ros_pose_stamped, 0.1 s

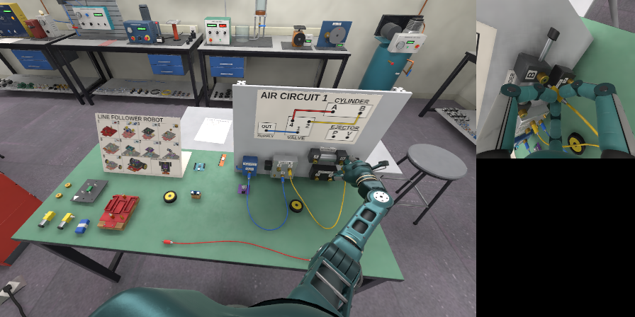R 771 58 167, 61 43 -67, -55 -38 -74, 8, tips 0 -7 132, 13 8 137, -13 8 137. Base. Head 41 46. Camera 91 52 772, 53 45 -72, 65 -76 0
pose: {position: {x: 0.7707, y: 0.0578, z: 0.1666}, orientation: {x: -0.810, y: 0.422, z: -0.188, w: 0.362}}
gripper: {position: 0.0085}
thumb: {thumb_x: 0.0000, thumb_y: -0.0067, thumb_z: 0.1315}
index: {index_x: 0.0132, index_y: 0.0076, index_z: 0.1367}
middle: {middle_x: -0.0135, middle_y: 0.0078, middle_z: 0.1368}
base: {forward: 0.0000, left: 0.0000, turn_left: 0.000}
head: {pan: 0.709, tilt: 0.800}

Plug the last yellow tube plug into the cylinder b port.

pose: {position: {x: 0.7775, y: 0.0623, z: 0.1655}, orientation: {x: -0.810, y: 0.422, z: -0.188, w: 0.362}}
gripper: {position: 0.0000}
thumb: {thumb_x: 0.0000, thumb_y: -0.0064, thumb_z: 0.1316}
index: {index_x: 0.0021, index_y: 0.0019, index_z: 0.1285}
middle: {middle_x: -0.0022, middle_y: 0.0019, middle_z: 0.1285}
base: {forward: 0.0002, left: 0.0000, turn_left: 0.000}
